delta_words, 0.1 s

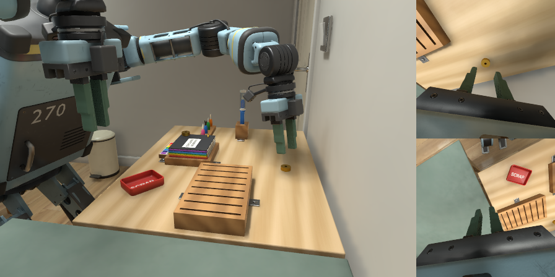R -178 121 438, 0 100 1, 39 -1 92, 17. L 189 256 663, 13 98 -15, 72 1 69, 40. Base. Camera 320, -1 33 94, 100 2 0

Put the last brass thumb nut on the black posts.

R right 0 L down 7 tipaway 0
